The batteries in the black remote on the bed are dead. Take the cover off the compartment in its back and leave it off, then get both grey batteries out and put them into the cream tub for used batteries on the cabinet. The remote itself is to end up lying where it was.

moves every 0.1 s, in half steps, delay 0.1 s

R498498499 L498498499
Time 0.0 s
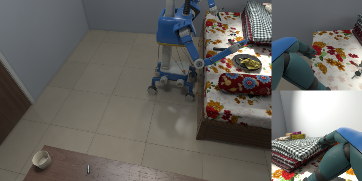C547 R738783663524550583592461498096t515488623i521606624m504606625e631805617 L718776783560580507508503400096t515512623i521394624m504394625e670701821

Lm500502500
Li498500500m500519499
L497496501i496500500m500544485
Li495500500m501556462
R497496501 Lm502542456
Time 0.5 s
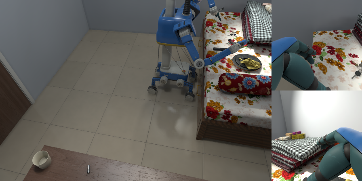C547 R738783663524550583592461498096t515488623i521606624m504606625e631805617 L718776783560580507509503400081t515512623i518394624m504438610e670701821

Li498500500m502519468
hold
Lm500502493
Lm500500495
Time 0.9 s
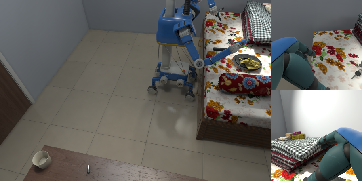C547 R738783664524550583592461498096t515488623i521606624m504606625e631805617 L718776783560580507509503400071t515512623i516395624m506457578e670701821

Rm500498500
Ri498500500m500481499
Ri496500500m500456485
Ri495500500m501444462
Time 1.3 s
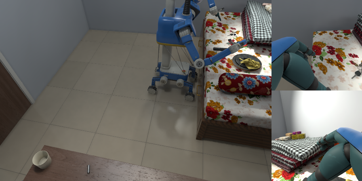C547 R738783664524550583592461498096t515488623i520606624m504595625e631805617 L718776783560580507509503400072t515512623i516395624m506456575e670701821

Rm502458456
Ri498500500m502481468
hold
Rm501498493
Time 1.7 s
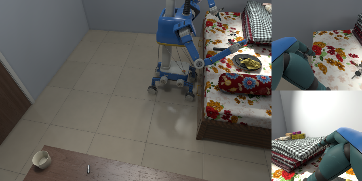C547 R738783664524550583592461498072t515488623i516604624m506544580e631805617 L718776783560580507509503400072t515512623i516395624m506456574e670701821

Rm500500495
hold
L496500503499498502500
L493506505496496504500
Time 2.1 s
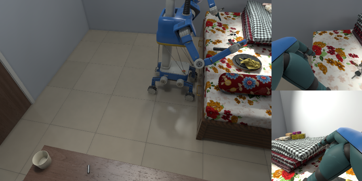C547 R738783664524550583592461498072t515488623i516605624m506544575e631805617 L718777783560580507509503400072t515512623i516395624m506456574e670701821

L489510508492494507500e493500505
L486516511490490511500e490496506
L483520512487488513500e487498507
L479526512483484516500e486504515
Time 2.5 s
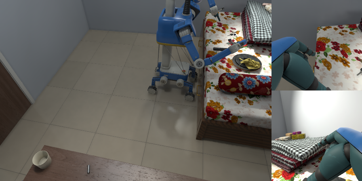C547 R738783664524550583592461498072t515488623i516605624m506544575e631805617 L715780785553584505515497401072t515512623i516395624m506456574e668702823

L474528512478482518500e482506518
L467532508474480521500e481508520
L463536502469476522500e480510521
L462538495464474522500e479514523
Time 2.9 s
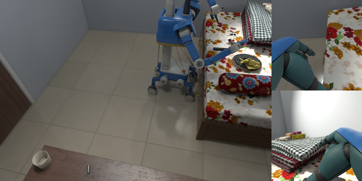C547 R738783664524550583592461498072t515488623i516605624m506544575e631805617 L709788786541591496531482407072t515512623i516395624m506456574e664703827

L462538483459472524500e480518526
L461536471454470526500e482522527
L462534461451468527500e485526526
L466526447447468525500e487530527
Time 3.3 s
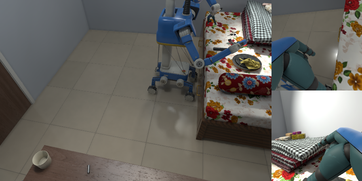C547 R738783664524550583592461498072t515488623i516605624m506544575e631805617 L702795781529593477551465422072t515512623i516395624m506456574e661707832

L470520436443466525500e489534526
L477510426440462526500e494538526
L486502417437460527500e499542524
L497492411438460525500e504548522
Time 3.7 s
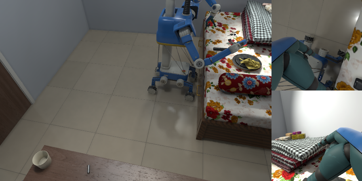C547 R738783664524550583592461498072t515488623i516605624m506544575e631805617 L696799766523582447575451456072t515512623i516395624m506456574e658713837

L507484410438458525500e509548518
L517476412442456527500e513546513
L528472418445454529500e521544508
L537472422449454530500e527542504
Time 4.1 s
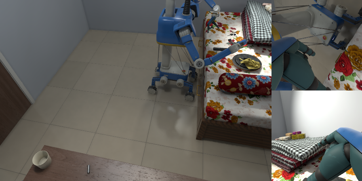C547 R738783664524550583592461498072t515488623i516605624m506544575e631805617 L699795747529559425591458502072t515512623i516395624m506456574e660722841

L544474426454454530500e535540497
L548480435462454532500e537536494
L551490443468454533500e538530490
L553500453476454535500e538526487
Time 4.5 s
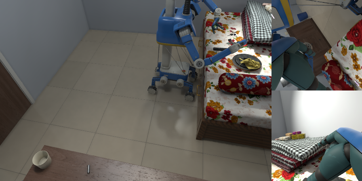C547 R738783664524550583592461498072t515488623i516605624m506544575e631805617 L709790732544544422590486542072t515512623i516395624m506456574e666730841

L552510459483456534500e540522482
L548520466489458535500e542514479
L545532473496460534500e544506475
L541540480504464533500e542502474
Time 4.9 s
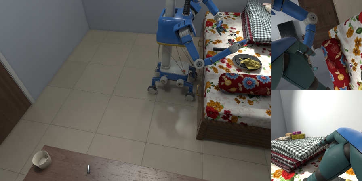C547 R738783664524550583592461498072t515488623i516605624m506544575e631805617 L721793725555548432573512568072t515512623i516395624m506456574e675735837

R498498499 L533548487509466531500e542498470
L529550496514468530500e537492471
L523552503518470527500e535488470
L520552510521472526500e533486470
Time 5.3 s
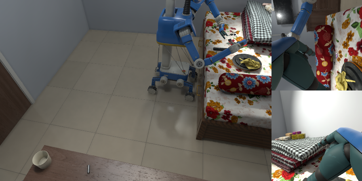C547 R738783663524550583592461498072t515488623i516605624m506544575e631805617 L728805724557565450550520584072t515512623i516395624m506456574e683734831

L514548516521474521500e528482471
L510544521521476520500e525480472
L506542523522480518500
L506534523520482514500
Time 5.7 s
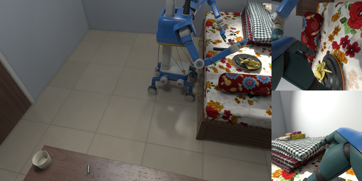C547 R738783664524550583592461498072t515488623i516605624m506544575e631805617 L731816728553580471532514594072t515512623i516395624m506456574e688731826

L505528525519484512500
L504522524515488510500
L504516520513490509500
L501512516511492505500
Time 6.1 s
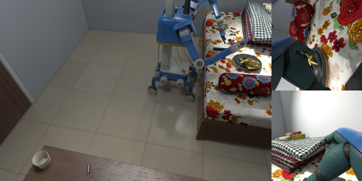C547 R738783664524550583592461498072t515488623i516605624m506544575e631805617 L732822734548587486521504598072t515512623i516395624m506456574e691728822

L499508511507494504500
hold
hold
hold
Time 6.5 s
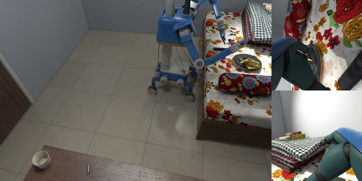C547 R738783663524550583592461498072t515488623i516605624m506544575e631805617 L732824736546588491518500598072t515512623i516395624m506456574e692727821

hold
hold
L496494498
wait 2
L497498501
hold
Rt500503501i499497501 Lt500497501i499503501
R488504496494502504500t500512501i499489501 L498498499t500488501i499511501
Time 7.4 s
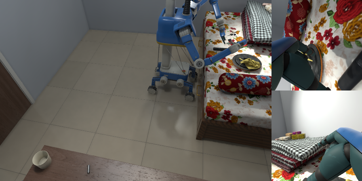C547 R738783663524550583592461498072t515488623i516605624m506544575e631805617 L732824736546588491518500598072t515512623i516395624m506456574e692727821

R476514495486506506500t500511501i500489501 L498500499t500489501i500511501
R464526491479510512500t500512500i500488498 L498502499t500487500i500513500
R456534489472514515500t500509496i500488490 L500504500t500497501i500504501
R451536487469514518500t500511490i501485483 L503504499t501481500i501519500m500500498
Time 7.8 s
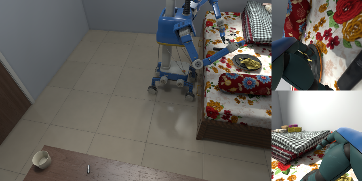C547 R732789661525563574594467496048t515503624i515588622m506544575e625804612 L732825736546588491518500598050t515498625i515409625m506456574e692727821

R450538488469514518500t500512483i501489485 L503504499t500494500i500505500m500500499
R450538488469514518500t500509486i500497493 L501504498t500479498i501520498m500500498
R452538489469514518500t500504492i500498498 L500504500t499504499i499494499m500500501
R452538489469514518500t499501500i500499499 L500506500502500501500t500507500i500492500
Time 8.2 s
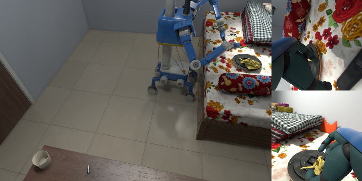C547 R722798658522581555597478492031t516515608i516578609m506544575e618801606 L733826736546588491518500598027t515483624i516424625m506456573e693729821

R452540489469514518500t500506500i501493497m500500498 L500506500t500512500
R452540489469514518500t500501499i500498499m500499500 L501504498
R453538488467514517500t501507498i501494499m500500498 L500504500i500498500
R453540490466514519500t501499498i500503501m500500501 L500506500
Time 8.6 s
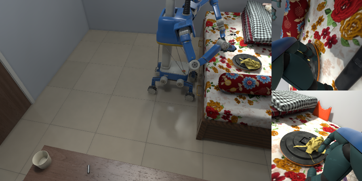C547 R712807655516593533598488486025t516519607i517573607m506543574e615799603 L733828736546589492518500598045t515494624i515412626m506456574e694729820

R453540490468514520500 L502506501
R453540490469514518500 L503504499
R454540488469514518500i499502500 L503504499
R460534491472512515500
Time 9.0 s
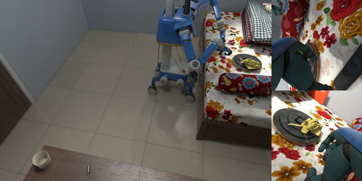C547 R703816652506599510597497477027t517518606i516576607m506544574e615799603 L734829736546589492518500598046t515495624i515412626m506456574e695731820

R471524495480510513500 L500502500
R484514496489506508500
R492504498
hold
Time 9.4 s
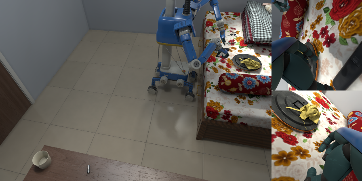C547 R698820651500600500596500473028t517518606i516576607m506544574e616799603 L734830736546589492518500598046t515495624i515412626m506456574e695731820

hold
hold
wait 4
L507522499
L520550496
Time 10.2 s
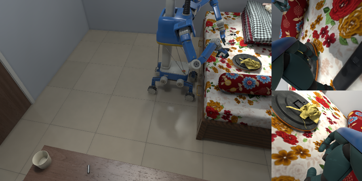C547 R698820651500600500596500473028t517518606i516576607m506544574e616799603 L734830736546588492518500598046t515495624i515412626m506456574e695733819

L529576496
L531580496499502497500
L520572496
R497496501 L509556500
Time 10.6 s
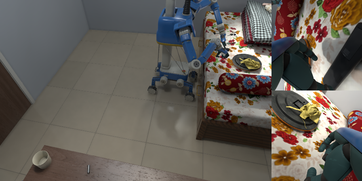C547 R698820651500600500596500473028t517518606i516576607m506544574e616799603 L739844735546588492518500598046t515495624i515412626m506456574e699743816

L502538501
L500526500
L498512499
hold
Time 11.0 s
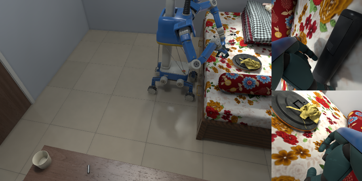C547 R698820651500600500596500473028t517518606i516576607m506544574e616799603 L741854734547588491519500598046t515495624i515412625m506456574e700752815

hold
L497498501t500494500i500505500
L497496501
hold
Lt501495500i501505500
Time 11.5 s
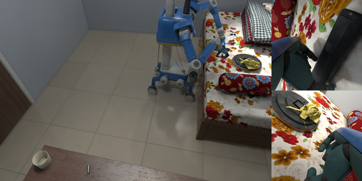C547 R698820651500600500596500473028t517518606i516576607m506544574e616799603 L741854735547588491519500598040t514491624i515415625m506456574e699752815

L500496500t501496500i501505500
Li500505500
Lt500497500i500505500
Lt500497500i500505500
